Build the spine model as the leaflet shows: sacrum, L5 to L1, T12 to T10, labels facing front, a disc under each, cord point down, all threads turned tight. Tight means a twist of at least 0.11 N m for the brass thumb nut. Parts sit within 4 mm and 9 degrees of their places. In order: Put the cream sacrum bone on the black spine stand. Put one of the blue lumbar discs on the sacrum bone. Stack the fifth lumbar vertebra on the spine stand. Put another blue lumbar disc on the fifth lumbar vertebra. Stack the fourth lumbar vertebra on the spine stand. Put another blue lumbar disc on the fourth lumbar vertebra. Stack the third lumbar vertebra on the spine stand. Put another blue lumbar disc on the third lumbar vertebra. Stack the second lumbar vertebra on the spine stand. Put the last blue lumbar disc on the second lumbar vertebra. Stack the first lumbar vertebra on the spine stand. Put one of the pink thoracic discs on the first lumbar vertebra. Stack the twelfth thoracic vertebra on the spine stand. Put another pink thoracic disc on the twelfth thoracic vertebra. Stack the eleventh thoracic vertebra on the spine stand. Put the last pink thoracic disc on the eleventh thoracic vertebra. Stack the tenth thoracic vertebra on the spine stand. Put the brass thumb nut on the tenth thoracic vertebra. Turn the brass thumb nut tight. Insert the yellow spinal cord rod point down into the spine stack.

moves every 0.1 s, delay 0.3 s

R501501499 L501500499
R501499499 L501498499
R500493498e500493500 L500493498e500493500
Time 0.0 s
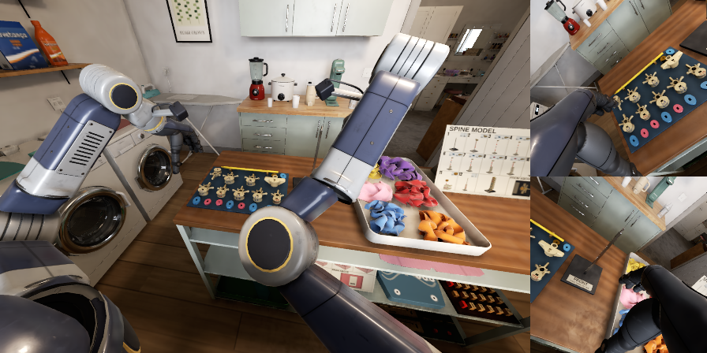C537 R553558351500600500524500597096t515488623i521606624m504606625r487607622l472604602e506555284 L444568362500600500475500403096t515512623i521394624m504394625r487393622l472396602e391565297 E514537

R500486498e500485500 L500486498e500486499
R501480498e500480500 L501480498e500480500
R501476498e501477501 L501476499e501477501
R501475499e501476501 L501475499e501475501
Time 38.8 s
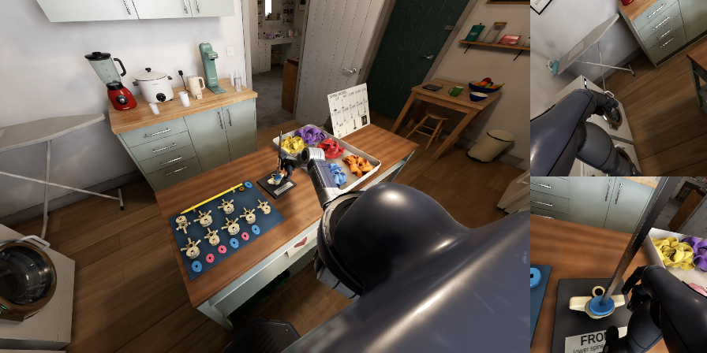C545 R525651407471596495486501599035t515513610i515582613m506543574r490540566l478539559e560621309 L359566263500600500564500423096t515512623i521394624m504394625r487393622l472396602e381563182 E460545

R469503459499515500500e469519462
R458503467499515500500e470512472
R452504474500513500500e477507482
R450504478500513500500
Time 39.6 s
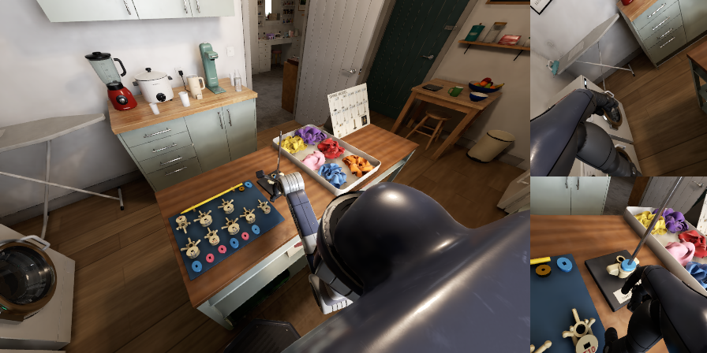C545 R507650376472596508527500596036t515512612i515582613m506543574r490540566l478539559e543635281 L359565263500600500564500423096t515512623i521394624m504394625r487393622l472396602e381563182 E460545

R450504481500513501500
R450504482500513500500e481488543
R450503482500513500500e472485543
R450503481500513501500e462483536
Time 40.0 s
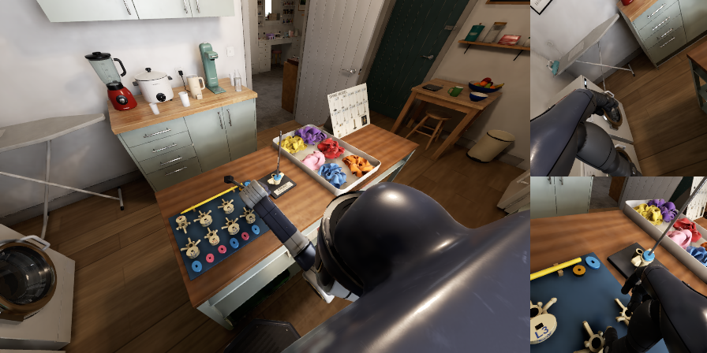C545 R484651368474596513544500590036t515512612i515582613m506543574r490540566l478539559e541634290 L359565263500600500564500423096t515512623i521394624m504394625r487393622l472396602e381563182 E460545

R449503480499512501500
R449503481500512501500
R450504481500512500500
R455507482500511500500
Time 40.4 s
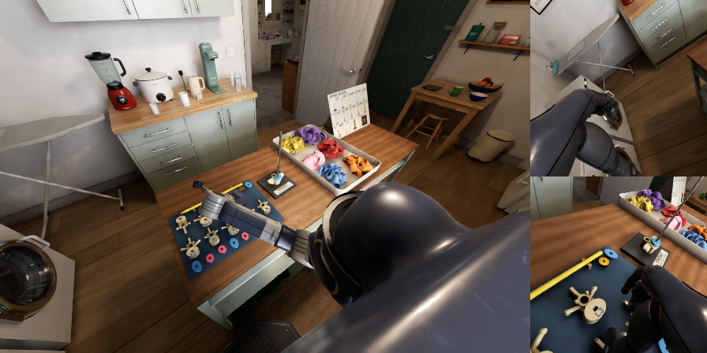C545 R460653359477596519563500578036t515512612i515582613m506543574r490540566l478539559e524626309 L359566263500600500564500423096t515512623i521394624m504394625r487393622l472396602e381563182 E460545

R470513487500507501500
R487517494
R498512498
hold
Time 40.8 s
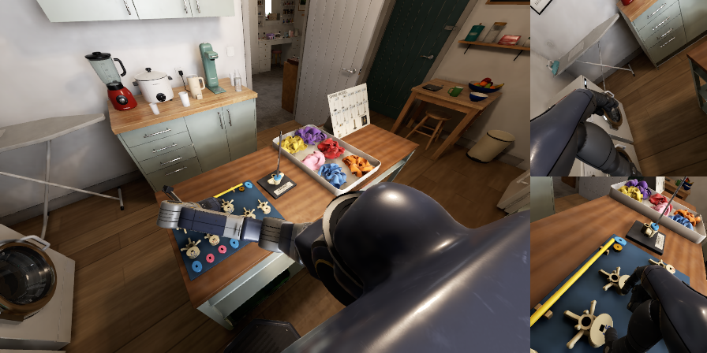C545 R441655353481596522575499567036t515512612i515582613m506543574r490540566l478539559e506620312 L360566263500600500564500423096t515512623i521394624m504394625r487393622l472396602e381563182 E460545

R501501500
hold
R501502500
R501506500
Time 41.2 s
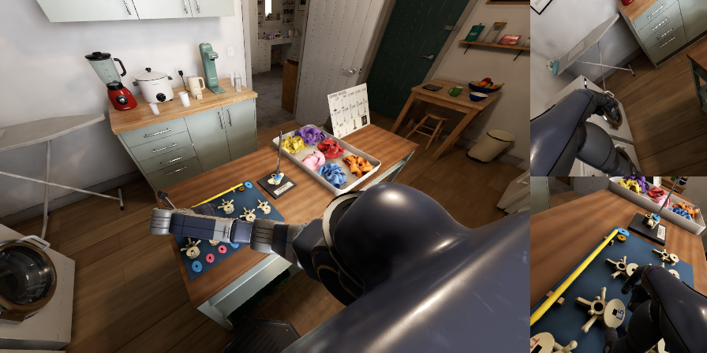C545 R438659351481595523576500565036t515512612i515582613m506543574r490540566l478539559e503619310 L360566263500600500564500423096t515512623i521394624m504394625r487393622l472396602e381563182 E460545

R501512500
R501516500
R501517500
R501514500
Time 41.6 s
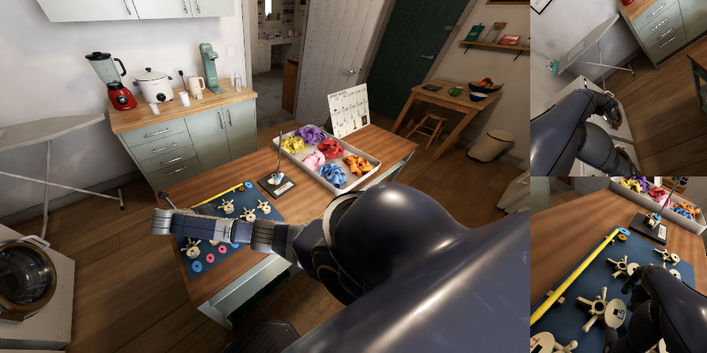C545 R437661351481595523576500565036t515512612i515582613m506543574r490540566l478539559e503619310 L360566263500600500564500423096t515512623i521394624m504394625r487393622l472396602e381563182 E460545

R501509499
R501504499
hold
Rt501504495i501496495
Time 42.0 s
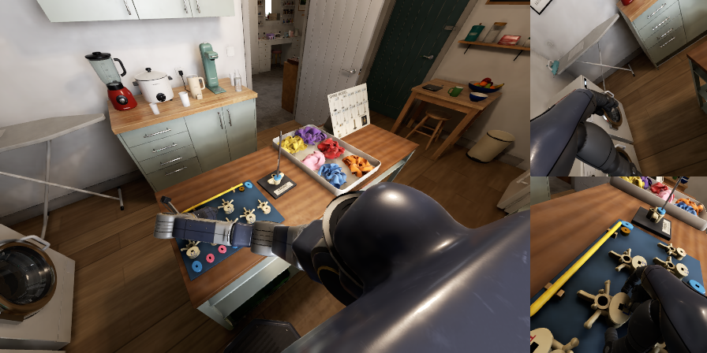C545 R437667351481595523576500565036t515512612i515582613m506543574r490540566l478539559e503620309 L360566263500600500564500423096t515512623i521394624m504394625r487393622l472396602e381563182 E460545

R501502500t501509495i501492496
Rt499503499i500497500m500500499r500500499
Rt499504501i500496501m500500497r500500497l501501498
Rt500506501i501493500
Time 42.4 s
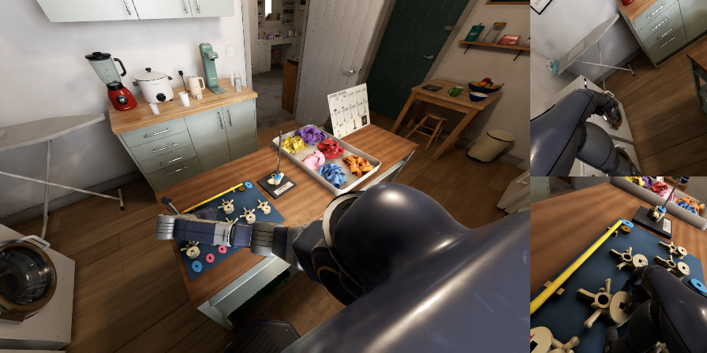C545 R437667351481595523576500565032t516514610i516580610m506543574r490540566l478539559e503620309 L360566263500600500564500423096t515512623i521394624m504394625r487393622l472396602e381563182 E460545

Rm500500497r500500497l501501497
Rt501507499m500500497r500500497
Ri501494498m500500497r500500497l500500498
Rm500500497r500500497l500500498
R501496500t500506499m500500497r500500497l500500498
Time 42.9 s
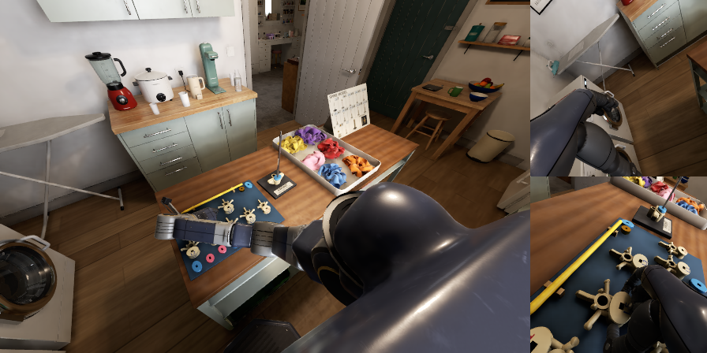C545 R437668351481595523576500565029t516517610i516577611m506543571r490540563l479540557e503620309 L360566263500600500564500423096t515512623i521394624m504394625r487393622l472396602e381563182 E460545

R501490500e500497506
R502480501500500500500m500500497r500501497l500501498
R506472504
R515466510
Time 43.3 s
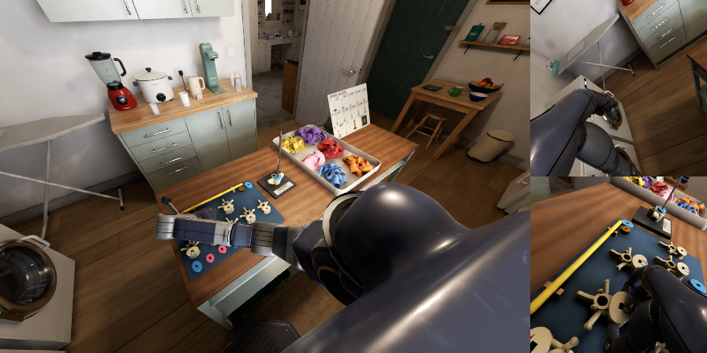C545 R438666351481596522576500565029t516517610i516577611m506544567r490540559l479540554e503620309 L360566263500600500564500423096t515512623i521394624m504394625r487393622l472396602e381563182 E460545

R525463516m500501498r499501499l500501498
R530463520
R531464522
R530466521500501500500r500502499e516495514
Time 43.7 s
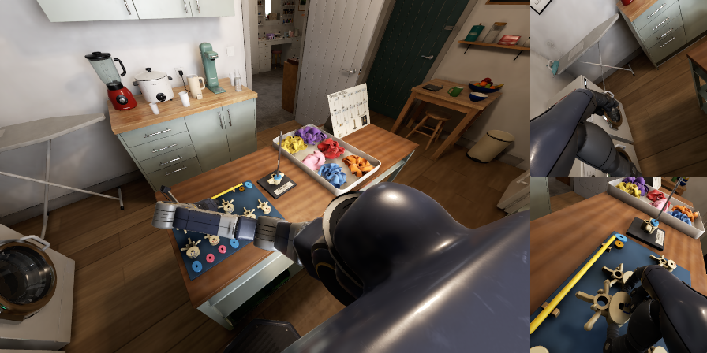C545 R444651356481596522576500565029t516517610i516577611m506544564r490541557l478541552e508619313 L360566263500600500564500423096t515512623i521394624m504394625r487393622l472396602e381563182 E460545

R528468519e510498507
R527468519e499507490
R530466520e490510481
R532465521e488505486
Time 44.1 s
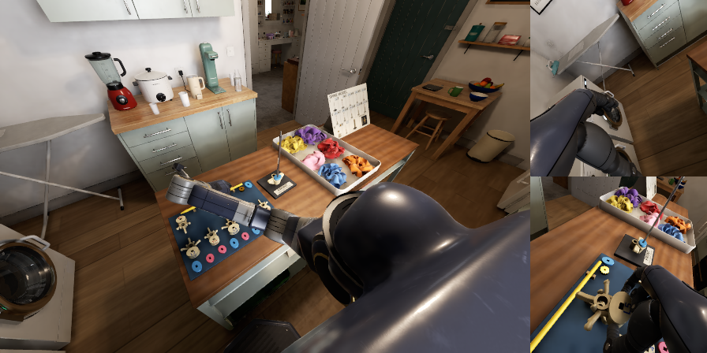C545 R455638364481596522576500565029t516517610i516577611m506545563r490542556l478542551e513618317 L360566263500600500564500423096t515512623i521394624m504394625r487393622l472396602e381563182 E460545

R533465522e488500494
R532465522e487495501
R531465521e487491506
R531465521e489487511
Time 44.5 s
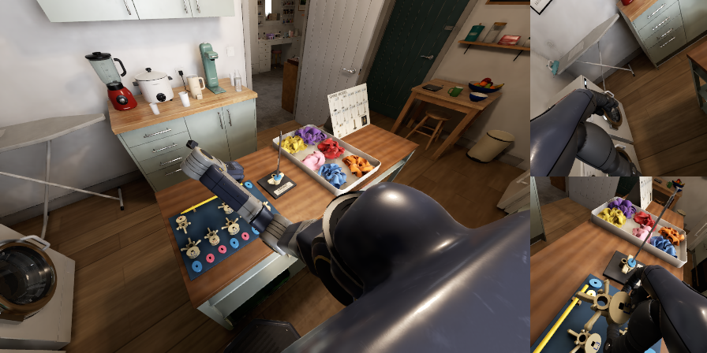C545 R468622373480596522576501565029t516517610i516577611m506545563r490543556l478542551e511621313 L360566263500600500564500423096t515512623i521394624m504394625r487393622l472396602e381563182 E460545

R531464521501501500500e487484512
R532464522e484481512
R532465522e482478512
R534468522e482476512
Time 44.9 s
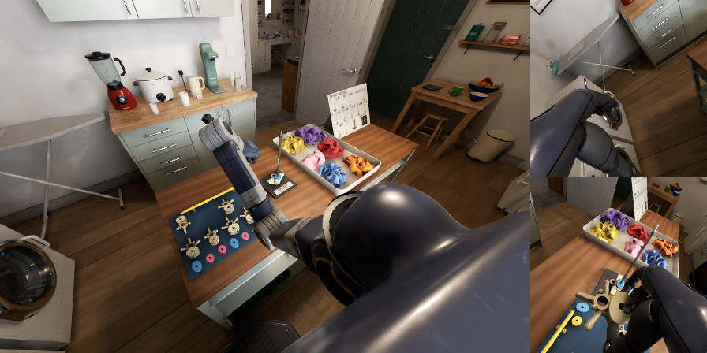C545 R483604384480596522577501564029t516517610i516577611m506545563r490543556l478542551e504615316 L360565263500600500564500423096t515512623i521394624m504394625r487393622l472396602e381563182 E460545

R536471523500501499500e484475513
R540478525e490477514
R542485526e502482517
R544494526
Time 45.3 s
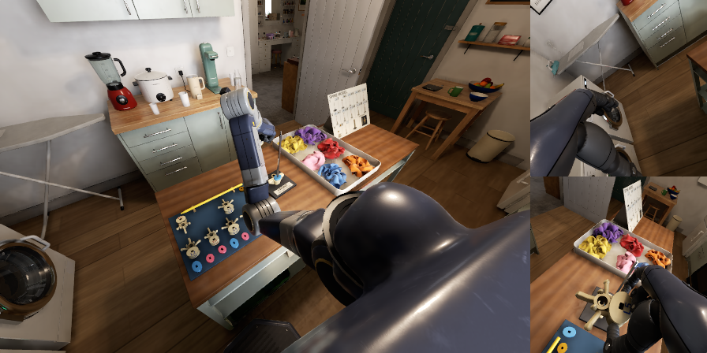C545 R495592392480596522577501564029t516517610i516577611m506545563r490543556l478542551e499608320 L360566263500600500564500423096t515512623i521394624m504394625r487393622l472396602e381563182 E460545

R544501526501501500500
R536504521
R525505513
R514504506
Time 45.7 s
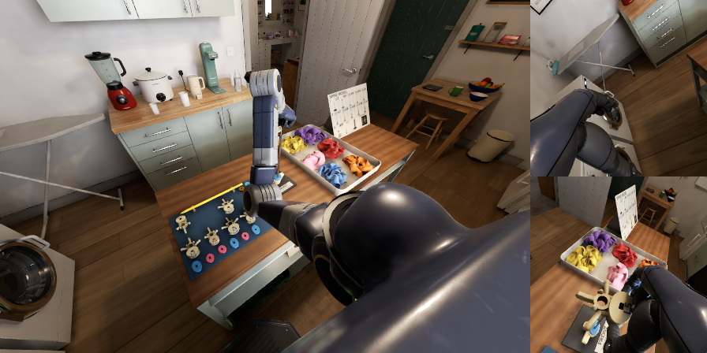C545 R514586404481596522577501563029t516517610i516577611m506545563r490543556l478542551e499599328 L360565263500600500564500423096t515512623i521394624m504394625r487393622l472396602e381563182 E460545

R505502502
hold
Rt501506499
hold
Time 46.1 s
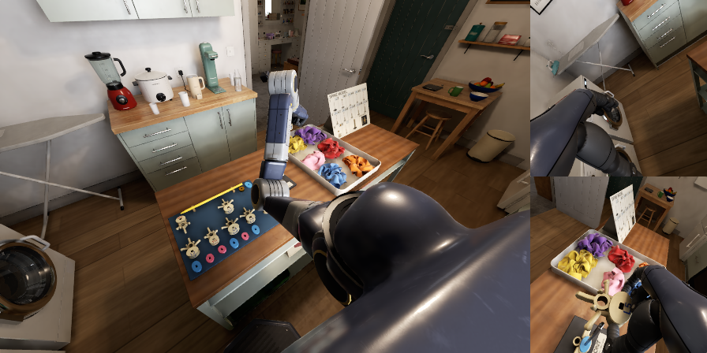C545 R523588409481596522578500563029t516517610i516577611m506545563r490543556l478542551e504599331 L360565263500600500564500423096t515512623i521394624m504394625r487393622l472396602e381563182 E460545

R496501498500501500500
R488501496500503501500
R485503496501504501500
R488506497501503500500
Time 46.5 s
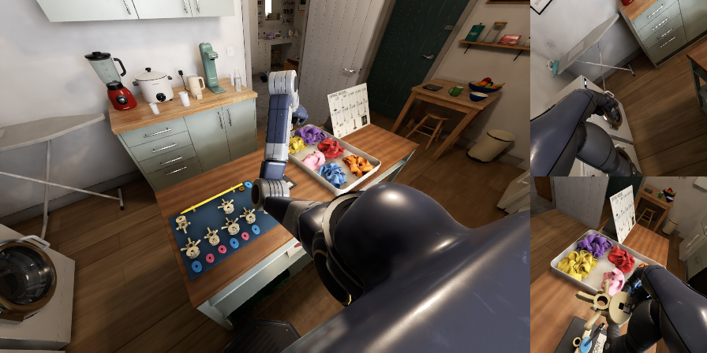C545 R523588409481596523578500563029t516517610i516577611m506545563r490543556l478542551e504599331 L360565263500600500564500423096t515512623i521394624m504394625r487393622l472396602e381563182 E460545

R494508498500502500500
R498507499
R501505499
hold
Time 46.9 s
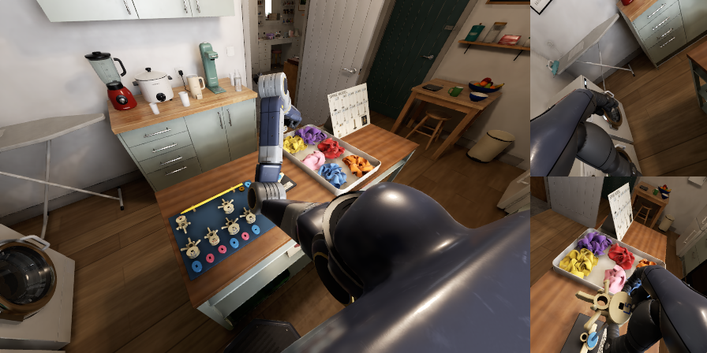C545 R517589408482595524581500559029t516517610i516577611m506545563r490543556l478542551e502600329 L360565263500600500564500423096t515512623i521394624m504394625r487393622l472396602e381563182 E460545

hold
R501505499
R501509499
R501512499
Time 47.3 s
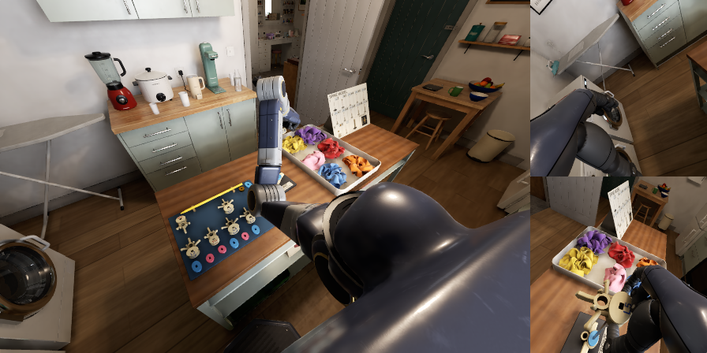C545 R517591408482595524581500559029t516517610i516577611m506545563r490543556l478542551e502601328 L360565263500600500564500423096t515512623i521394624m504394625r487393622l472396602e381563182 E460545

R501513499
R501518499
R501526499
R501538500
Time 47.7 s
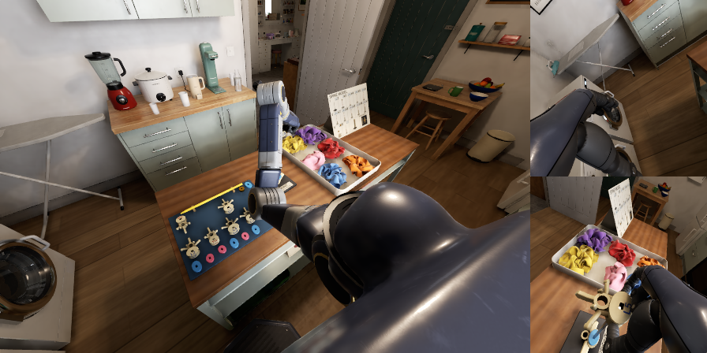C545 R517595408482595524581501559029t516517610i516577611m506545563r490543556l478542551e502603327 L360565263500600500564500423096t515512623i521394624m504394625r487393622l472396602e381563182 E460545

R501547500
R501551499
R501552499
R501552499
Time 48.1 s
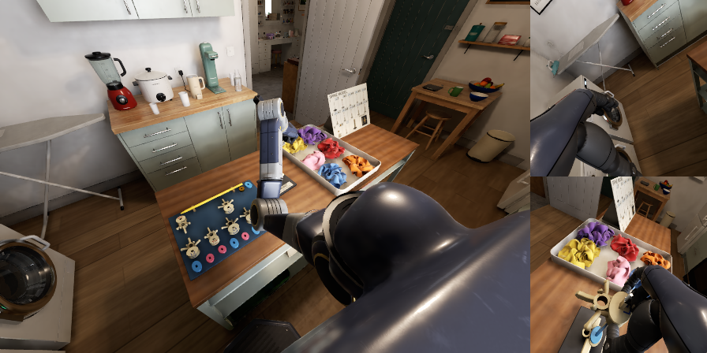C545 R517611408482595524581501559029t516517610i516577610m506545563r490543556l478542551e504612320 L360565263500600500564500423096t515512623i521394624m504394625r487393622l472396602e381563182 E460545

R501552499
R501552499
R501550499
R501542499
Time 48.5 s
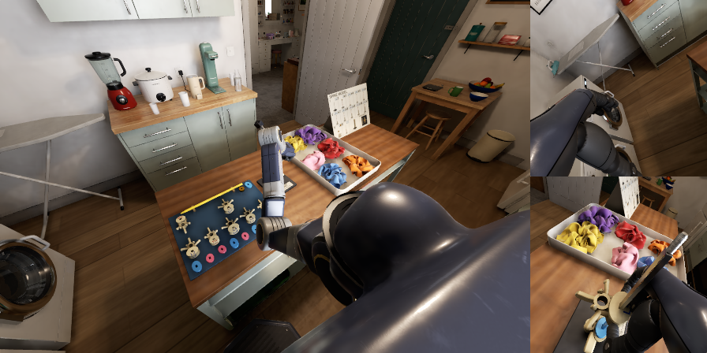C545 R517631408482595524581501559029t516517610i516577610m506545563r490543556l478542551e507620312 L360565263500600500564500423096t515512623i521394624m504394625r487393622l472396602e381563182 E460545

R501532499
R501520499
R501511499t501505499i500495499
Rt500502500i500498500
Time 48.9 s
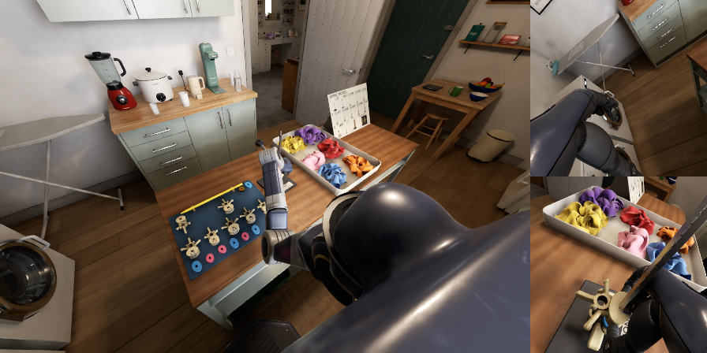C545 R517650408482595524581501559029t516517610i516577610m506545563r490543556l478542551e511625305 L359565263500600500564500423096t515512623i521394624m504394625r487393622l472396602e381563182 E460545

R501502499t500499501i500501501
Rt499498504i500502504
hold
Rt498500503
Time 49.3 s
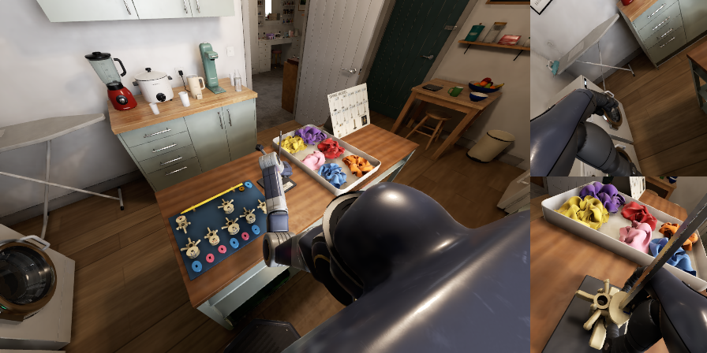C545 R517654408482595524581500559030t516516610i516578611m506545563r490543556l478542551e512626304 L359565263500600500564500423096t515512623i521394624m504394625r487393622l472396602e381563182 E460545

Rt500500501
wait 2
R502492498
R505484494t500500495i500500494m500499512r500497510l501497509
R510479482500501500500t500502493i500499493
